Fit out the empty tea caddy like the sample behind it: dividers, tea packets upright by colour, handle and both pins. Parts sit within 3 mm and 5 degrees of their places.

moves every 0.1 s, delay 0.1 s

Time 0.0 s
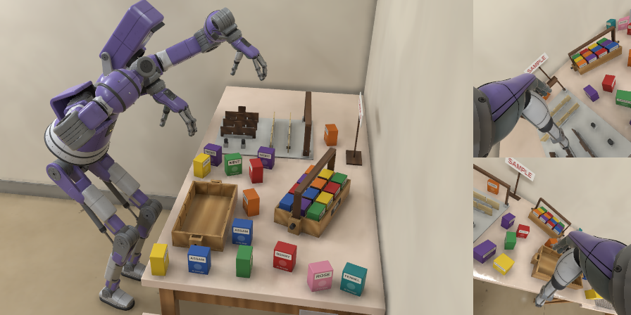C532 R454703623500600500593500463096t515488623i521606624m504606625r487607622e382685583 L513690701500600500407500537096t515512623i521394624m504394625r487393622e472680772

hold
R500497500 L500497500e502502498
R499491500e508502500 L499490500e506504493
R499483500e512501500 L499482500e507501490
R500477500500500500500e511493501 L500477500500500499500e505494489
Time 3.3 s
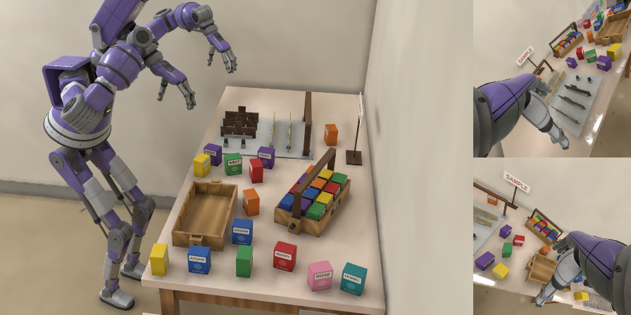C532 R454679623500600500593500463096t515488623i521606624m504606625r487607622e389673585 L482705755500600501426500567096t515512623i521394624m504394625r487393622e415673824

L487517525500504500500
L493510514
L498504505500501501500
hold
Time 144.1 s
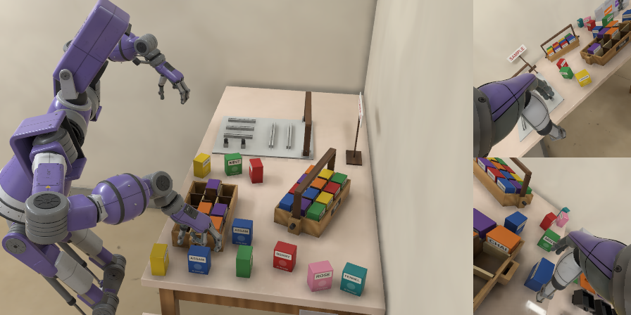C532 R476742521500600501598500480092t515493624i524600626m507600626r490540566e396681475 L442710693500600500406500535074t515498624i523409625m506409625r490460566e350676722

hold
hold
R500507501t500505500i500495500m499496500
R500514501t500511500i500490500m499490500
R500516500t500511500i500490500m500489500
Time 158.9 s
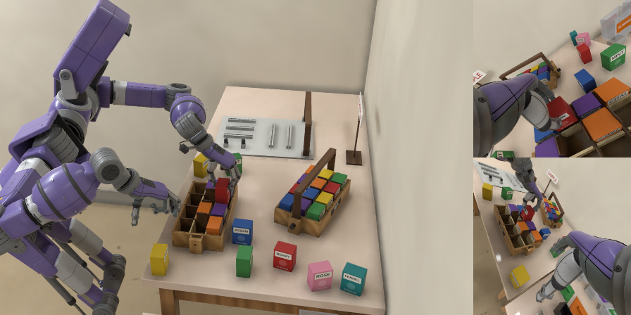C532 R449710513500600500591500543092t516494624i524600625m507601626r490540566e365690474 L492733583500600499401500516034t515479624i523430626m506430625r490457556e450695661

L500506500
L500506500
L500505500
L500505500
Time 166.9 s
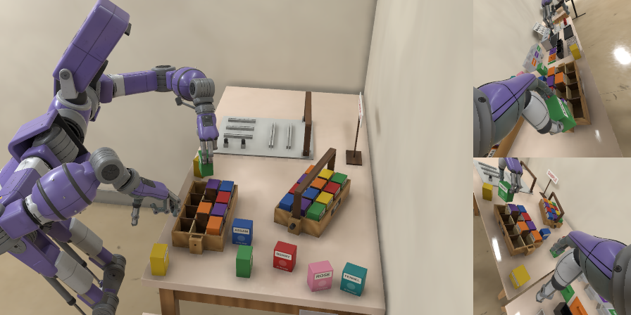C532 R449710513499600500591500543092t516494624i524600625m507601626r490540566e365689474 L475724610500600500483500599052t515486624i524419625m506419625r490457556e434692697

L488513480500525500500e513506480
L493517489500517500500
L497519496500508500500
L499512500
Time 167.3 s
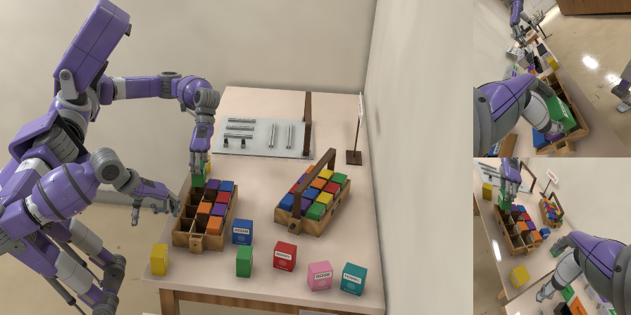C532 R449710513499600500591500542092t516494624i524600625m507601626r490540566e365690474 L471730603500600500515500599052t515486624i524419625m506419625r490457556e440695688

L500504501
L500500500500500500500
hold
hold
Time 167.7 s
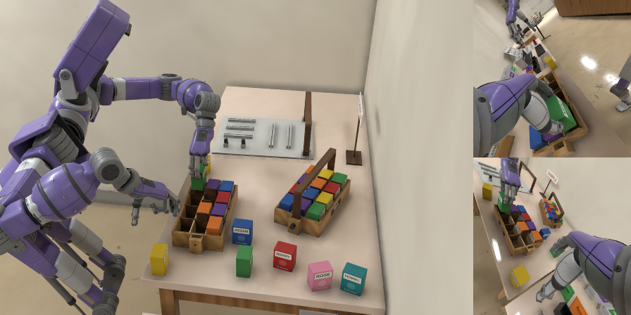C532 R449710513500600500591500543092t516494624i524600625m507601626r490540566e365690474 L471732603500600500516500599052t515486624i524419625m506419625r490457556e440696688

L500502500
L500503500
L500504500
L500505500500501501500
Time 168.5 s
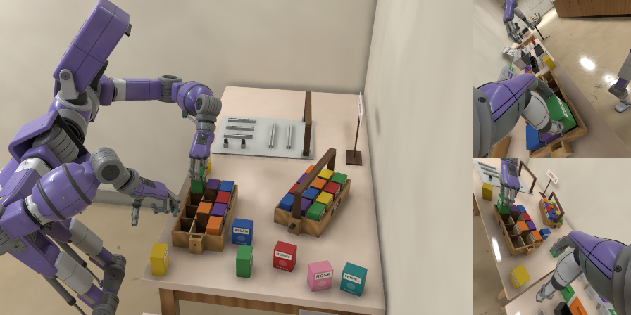C532 R449710513499600500591500543092t516494624i524600625m507601626r490540566e365690474 L471735603499600500517500599052t515486624i524419625m506419625r490457556e440698687

L500506500
L500505500
L500505500
L500506500
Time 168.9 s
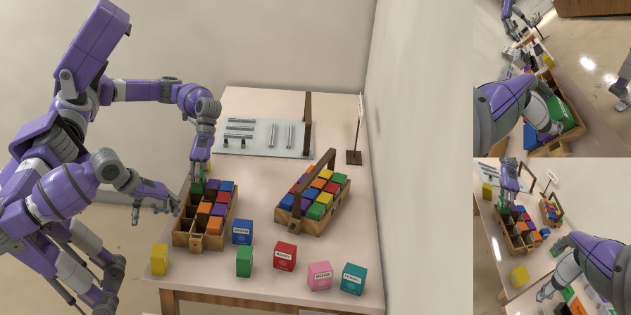C532 R449710513500600500591500543092t516494624i524600625m507601626r490540566e365690474 L471738603499600500517500599052t515486624i524419625m506419625r490457556e440699687

L500506500
L500506500
L500506500
L500505500
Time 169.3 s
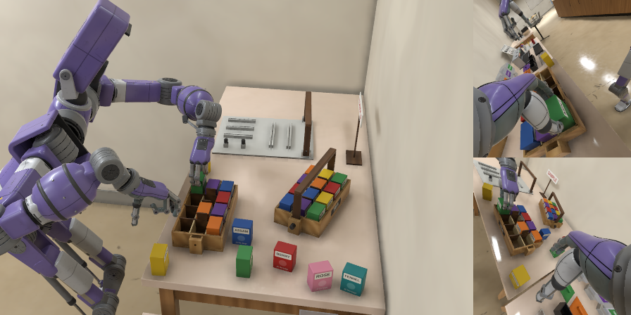C532 R449710513500600500591500543092t516494624i524600625m507601626r490540566e365690474 L471740603499600500517500599052t515486624i524419625m506419625r490457556e439701687

L500505500
L500506500
L500506500
L500506500
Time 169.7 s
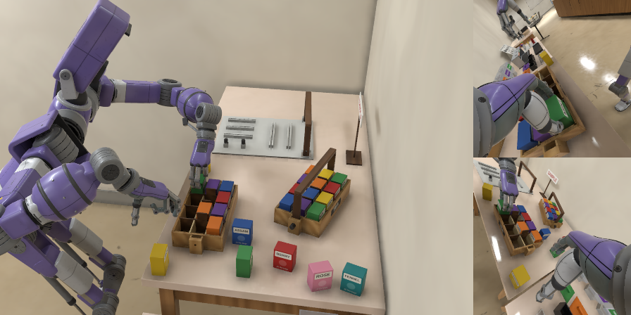C532 R449710513500600500591500543092t516494624i524600625m507601626r490540566e365690474 L471743603499600500517500599052t515486624i524419625m506419625r490457556e439702687

L500505500
L500505500
L500505500
L500505500
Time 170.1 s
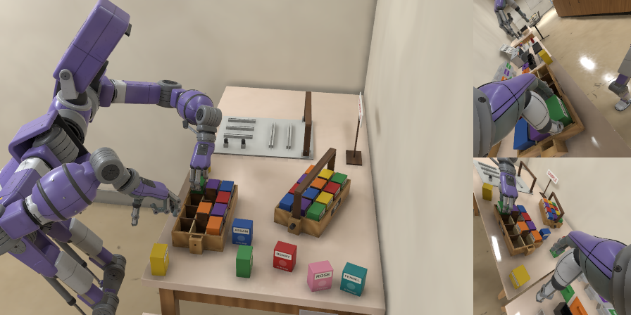C532 R449710513500600500591500543092t516494624i524600625m507601626r490540566e365690474 L471745603499600500517500599052t515486624i524419625m506419625r490457556e439703687

L500506500
L500505500
L500503500
L500500500
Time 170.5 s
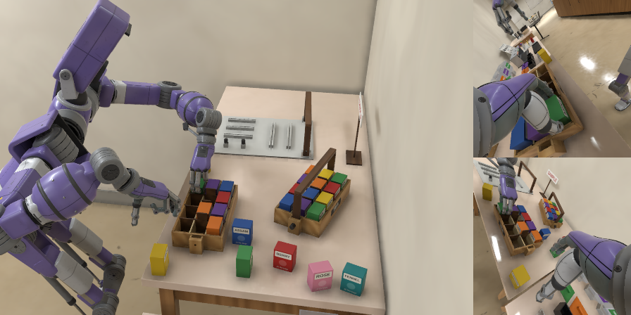C532 R449710513500600500591500543092t516494624i524600625m507601626r490540566e365690474 L471747603499600500517500599052t515486624i524419625m506420625r490457556e438704687

hold
hold
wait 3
R515504502500504500500 L500501500t501485498i499507499m500507499
R532509504500508500500 Lt500496500i500502500m500502500
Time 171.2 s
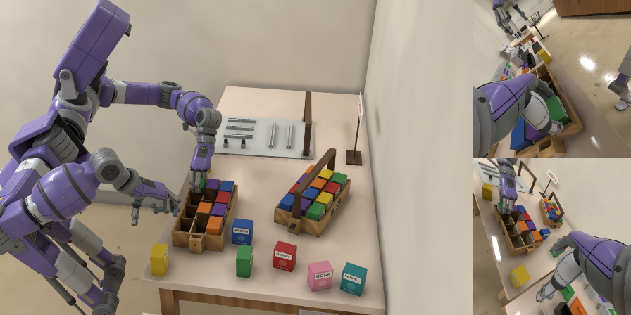C532 R450710513500600500591500542092t516494624i524600625m507601626r490540566e365690474 L471747603499600500517500599052t515486624i524419625m506420625r490457556e438704687

R544512506500511500500 Lt500501500i500499500m500499500
R550513506500513500500 Lt500501500i500499500m500499500
R554515507500514499500 L500500500t500501500i500498500m500498500
R553515507500513499500 L500497500t500502500i500498500m500498500
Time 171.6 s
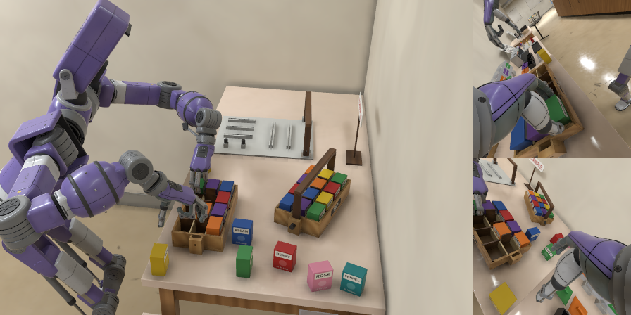C532 R469715515499600500597501526092t516494624i524600625m507601626r490540566e380683473 L471747603499600500517500599056t516489624i524418625m506418625r490457556e438704687

R554515507500513499500 L500488500500499500500t500506500i500494500m500494500r500501502
R554514507500514499500e550488511 L499478503500498500500t500510500i500491500m500491500r500501505
R553515507499514499500e550488516 L496474514500492500500t500508500i500493500m500493500r500501505
R554515507499514499500e549490520 L492473526500486500500t500504500r500501506
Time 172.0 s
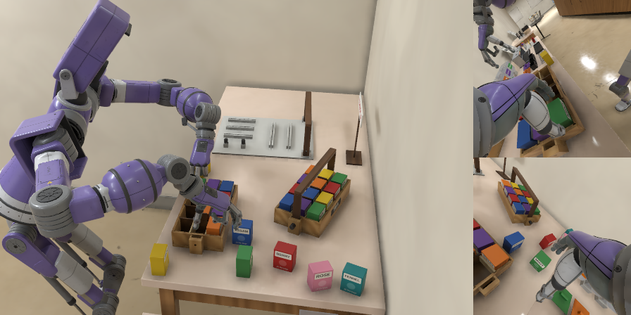C532 R492722518498600501600501506092t516494624i524600625m507601626r490540566e401678477 L470741604499600500514500599071t515496625i524410625m506410625r490458559e438702688

R552515507500514499500 L487477538500482500500r500501505
R553516507500514499500 L485478546500479500500r500501504
R552517506499514499500 L484482549500479500500r500500503
R553519506499514498500 L483483551500478500500
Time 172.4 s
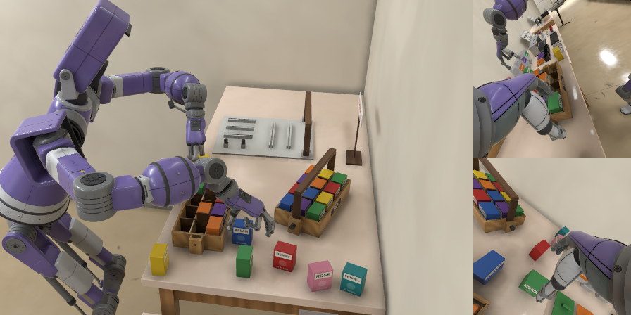C532 R514729521498600501599502487092t516494624i524600625m507601626r490540566e422675487 L465731621500600500486500599075t515498624i524409625m506409625r490460565e427696703

R552521507499514498500e543506541 L484484552500478500500r500500501e446481538
R546523506500513499500e539509543 L484485551500478501500e444479532
R533523504500510499500 L483485551500478501500
R518522502499507499500 L483486552500478500500
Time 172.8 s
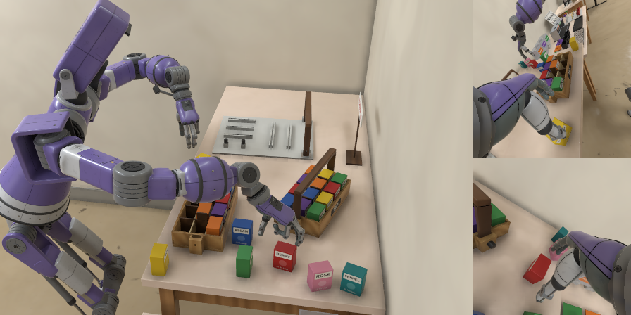C532 R535738524498600501595502468092t516494624i524600625m507601626r490540566e440678504 L458724643500600500454500589074t515498624i524409625m506409625r490460566e405689720

R508513500 L483485551500478500500
L483485550500478500500
R501500500500501499500 L484486551500479500500
R500500500 L484487552501479501500
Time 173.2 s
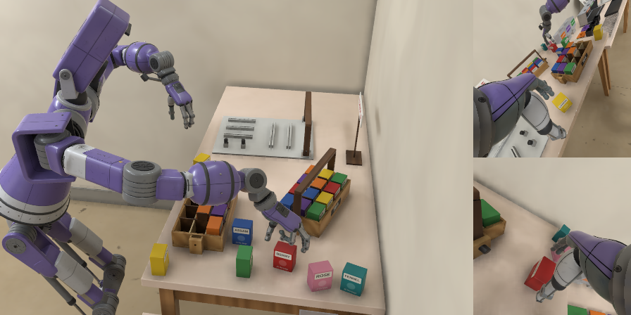C532 R538743524499600500593501464092t516494624i524600625m507601626r490540566e444682510 L450717665501600500428501569074t515498624i524409625m506409625r490460566e377680726

L484487552501478501500e450488493
L484487548500479500500e454494491
L487489541500482500500e464494491
L491492530500487500500e476496493
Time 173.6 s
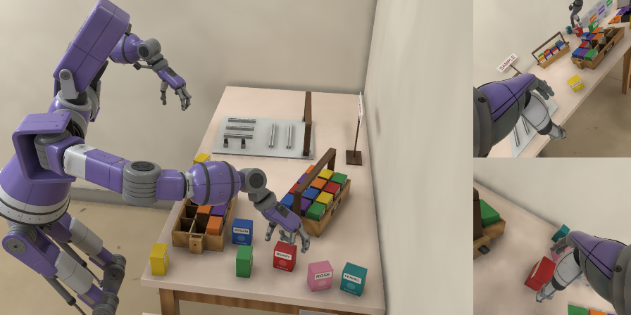C532 R538742524500600500593500463092t516494624i524600625m507601626r490540566e444682510 L443712687501600500410501543074t515498624i524409625m506409625r490460566e354675723

L495496517e489496495
L498499505501498501500e497499499
hold
hold
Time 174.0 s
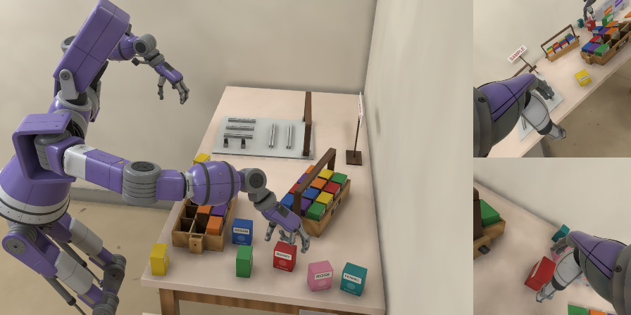C532 R538743524500600500593500463092t516494624i524600625m507601626r490540566e444682510 L441710693500600500406500535074t515498624i524409625m506409625r490460566e348673721

hold
hold
R500506500t499505500i500495500m500495500
R500513501t499511500i500489500m500490500
R500516501t500511500i500489500m500489500 L501500500
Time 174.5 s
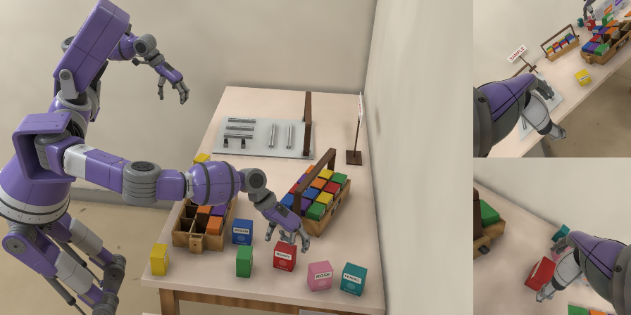C532 R538743524500600500593500463090t515495625i524599626m507600626r490540566e444682510 L441710693500600500406500535074t515498624i524409625m506409625r490460566e348673721

R500514500t500510500i500489500m500489500
R500509499t500510500i500489500m500488500
Rt500511500i500489500m500488500
R500501500t500504500i500499500m500498500
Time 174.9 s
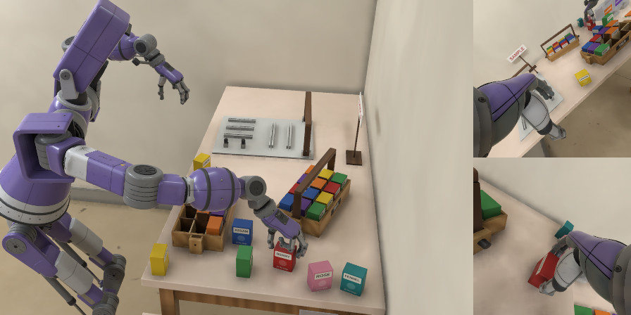C532 R538749525500600500593500463062t515508625i524584626m507586626r490540566e444685510 L441710693500600501406500535074t515498624i524409625m506409625r490460566e349673721

Rt501510499i500497500m500497499r500500498
Rt501518497i499494499m499494498r500500497
R500500500t501519497i499491499m499492498
Rt501520497i499487499m499489498r500500497
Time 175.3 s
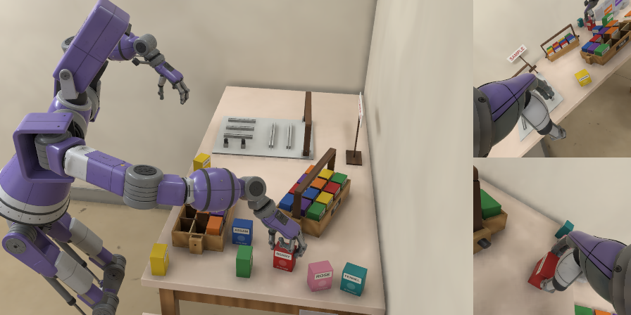C532 R538749525500600500593500463054t515513624i524582626m507582625r490540564e444685510 L441710693500600500406500535074t515498624i524409625m506409625r490460566e349673721

Ri499487499m500488498r500500497
R500497500500499500500
R498484501500493500500t501520497r500501497
R495469503500487500500e490484486
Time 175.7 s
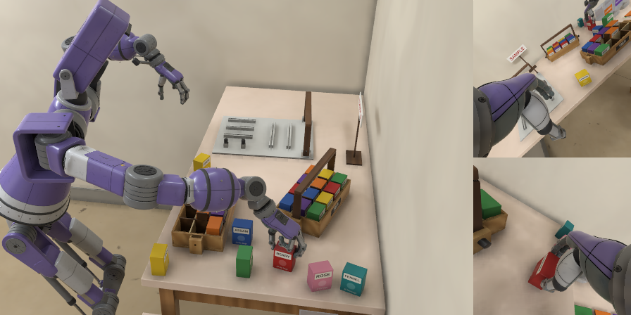C532 R538749525500600500593500464052t515513624i523580626m506580625r490540561e444685510 L441710693500600500406500535074t515498624i524409625m506409625r490460566e349673721

R486460508500480500500e485479479
R477458515500474500500m500490498r500501497
R467463521501472500500
R461471524501473501500
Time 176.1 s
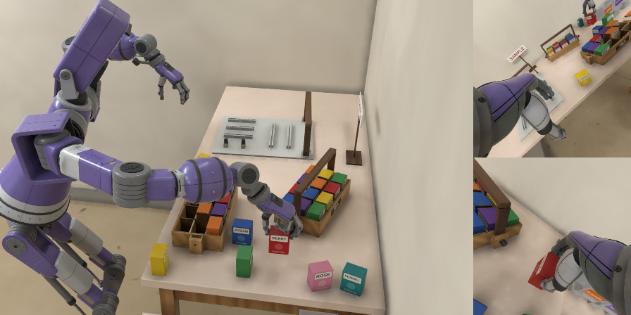C532 R532734528500600499600500492052t515513624i523580626m506580625r490542558e438677502 L441710693500600500406500535074t515498624i524409625m506409625r490460566e349673721

R457477527500472501500
R455483528500471501500
R454488529501471501500e479497483
R454490529501472501500e481496486
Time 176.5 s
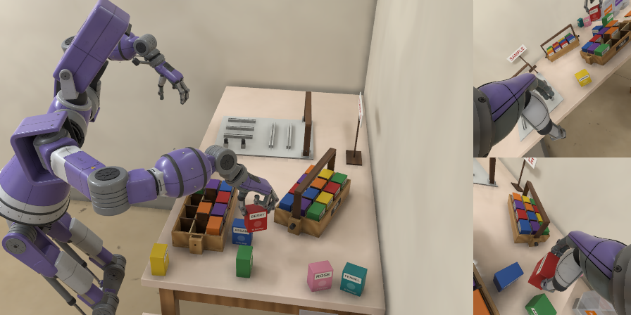C532 R514723539501600499595500533052t515513624i523580626m507580625r490542556e428675491 L441710693500600500406500535074t515498624i524409625m506409625r490460566e349673721

R453493530501472501500
R453496530501472501500
R453499530500472501500
R453500530500472501500
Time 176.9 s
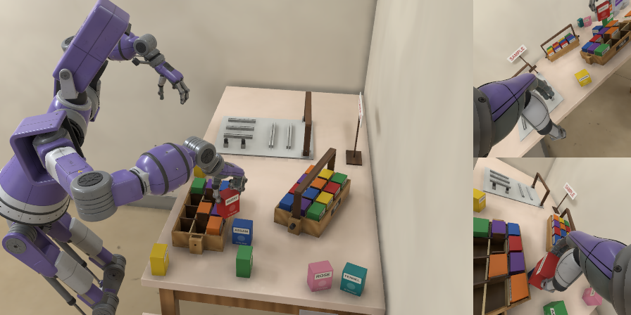C532 R494720552501600500573499568052t515513624i523580626m507580625r490542556e420675486 L441710693500600500406500535074t515498624i524409625m506409625r490460566e349673721

R453504530500472501500
R454508529501472501500e500502500
R460515525501474502500
R469521519500478501500
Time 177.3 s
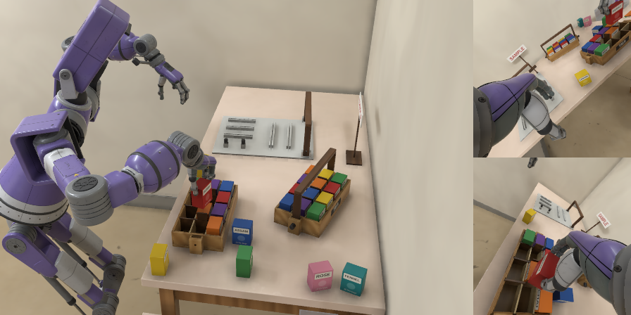C532 R474721564501600500539500592052t515513624i523580626m507580625r490542556e419676485 L441710693500600500406500535074t515498624i524409625m506409625r490460566e349673721

R481525512500485501500
R494524505500492501500
R499516501
hold
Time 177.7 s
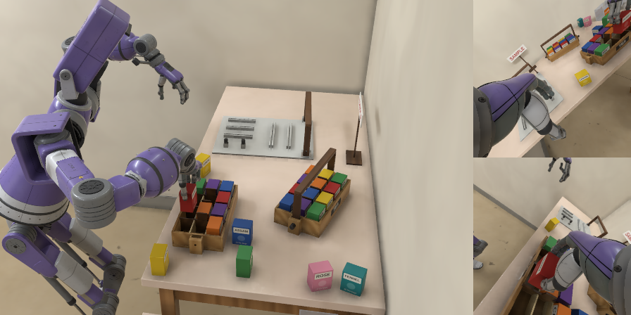C532 R465732570500600500516500599052t515513624i523580626m507580625r490542556e421680486 L441710693500600501406500535074t515498624i524409625m506409625r490460566e349673721

hold
hold
R500501500
R501503501
R501504501501500501500
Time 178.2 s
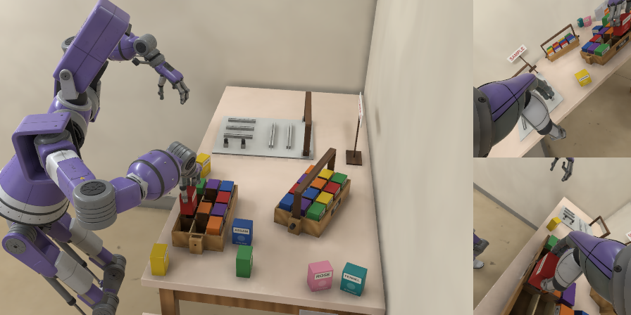C532 R465732570500600500516500599052t515513624i523580626m507580625r490542556e421680486 L441710693500600500406500535074t515498624i524409625m506409625r490460566e349673721

R501505501
R501505500
R500505500
R500505500
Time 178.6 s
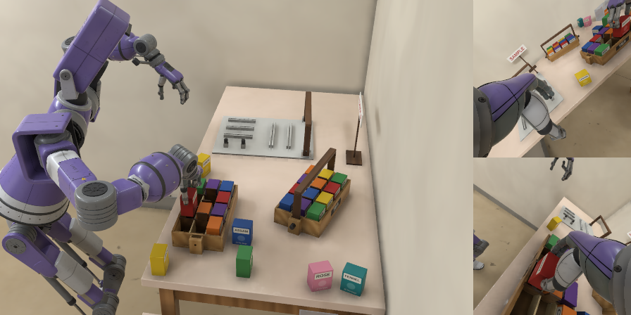C532 R466735570499600501516499599052t515513624i523580626m507580625r490542556e421681486 L441710693500600500406500535074t515498624i524409625m506409625r490460566e349673721

R500506500
R500506500
R500506500
R500505500
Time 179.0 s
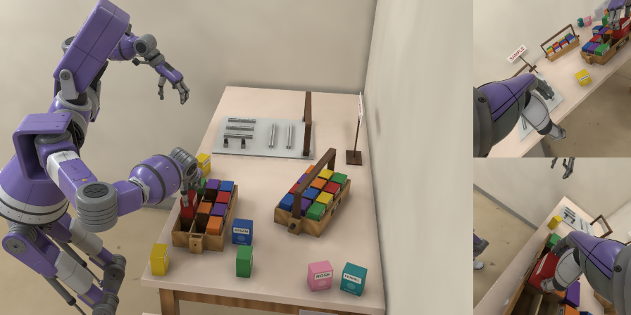C532 R465737570499600501516499599052t515513624i523580626m507580625r490542556e421682486 L441710693500600500406500535074t515498624i524409625m506409625r490460566e349673721

R500505500t500521497i500489498r500501500
R500506500
R500506501
R500505501
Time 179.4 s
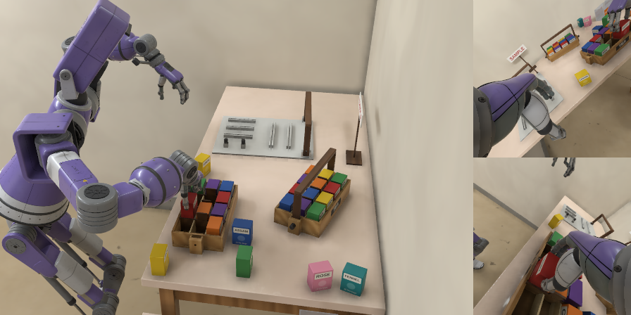C532 R466739570499600501516500599052t514513624i524580625m507580625r490543556e421683486 L441710693500600500406500535074t515498624i524409625m506409625r490460566e349673721

R500505500
R500506500
R500506500
R500505500
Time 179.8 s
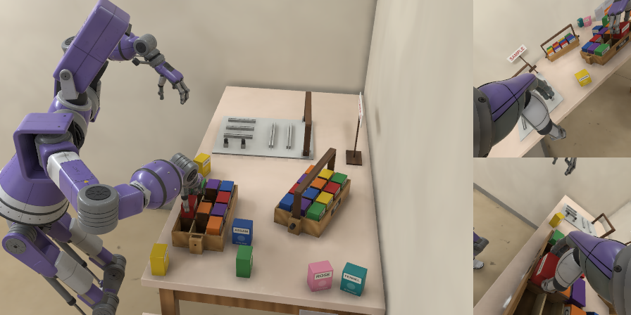C532 R466742570499600501516499599052t514513624i524580625m507580625r490543556e422684487 L441710693500600500406500535074t515498624i524409625m506409625r490460566e349673721

R499505500t503521497
R499506500e501498501
R500506500
R500505500
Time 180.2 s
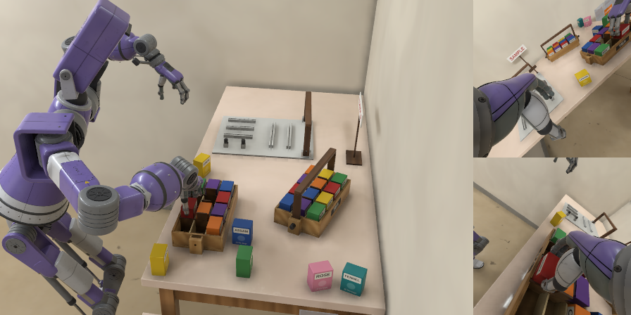C532 R465744570499600501516499599052t514513624i524580625m507580625r490543556e422685487 L441710693500600500406500535074t515498624i524409625m506409625r490460566e349673721

R500505500
R500506500
R500506500
R500504500
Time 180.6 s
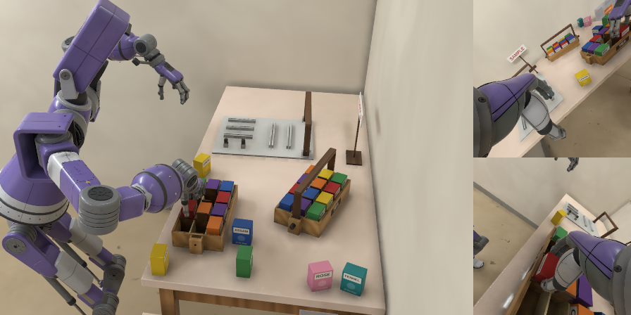C532 R465747570499600501516499599052t515513624i524580625m507580625r490543556e422685487 L441710693500600501406500535074t515498624i524409625m506409625r490460566e349673721

hold
hold
R500502500t501511499i499495500m500495499 L507505490500501500500
Rt499500500i500499500m500499500 L514511478500502500500
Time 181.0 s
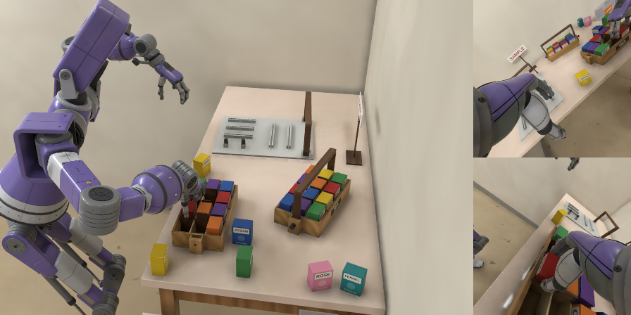C532 R465747570499600501516500599052t515513624i524580625m507580625r490543556e422685487 L442710692500600501406500535074t515498624i524409625m506409625r490460566e350673722

Rt500499500i500501500m500501500 L519516469500502500500
Rt500498500i500501500m500502500 L523518463500503499500
R500500499t500499500i500502500m500502500 L524519461500503499500
R500497499t500498500i500503500m500503500 L523519462500503500500
